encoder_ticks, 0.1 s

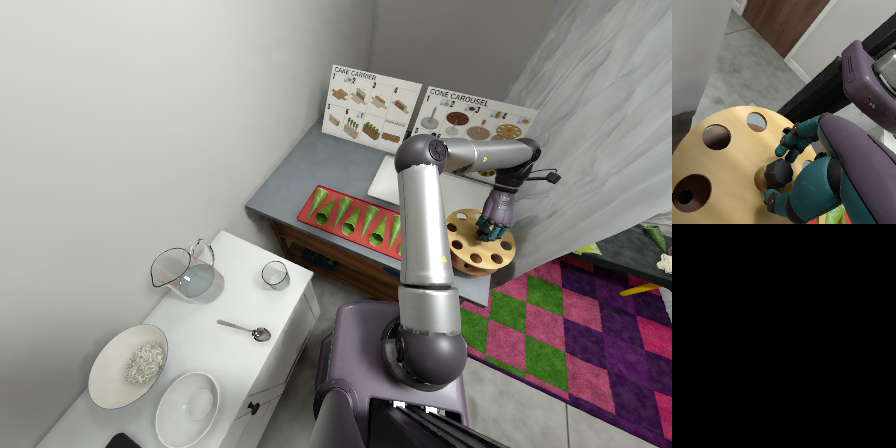R joints -8 66 -68 77 32 98 127, 431 -256 150, 1 0 -100, -99 11 -1, 38, tips 15 21 124, 23 73 126, 7 73 125, -10 41 64, -22 39 57. Torso joints 709. Base. Head 8 58. Camera 11 162 760, 52 7 -85, 14 -99 0
1958,2802,1274,2926,2409,3160,3495,38,15,21,124,23,73,126,7,73,125,-10,41,64,-22,39,57,709,0,0,2048,2140,2708

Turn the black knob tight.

1835,2754,1268,3057,2297,2917,3216,37,15,20,124,23,73,126,7,73,125,-10,41,65,-21,39,59,709,0,0,2048,2140,2708
